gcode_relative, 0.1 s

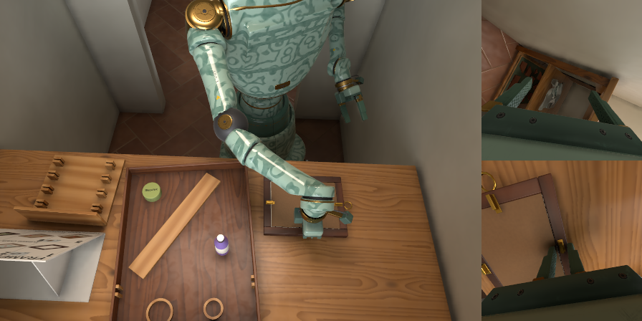R 652 -165 837, 3 3 -100, 91 -42 1, 22. L 295 265 704, 82 2 -57, 57 2 82, 110. Base. Camera 896 -466 1800, -47 19 -86, 39 92 -1

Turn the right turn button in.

T1 G91 G1 X0.0 Y0.0 Z0.0 A0.0 B0.0 C0.0 S0.3
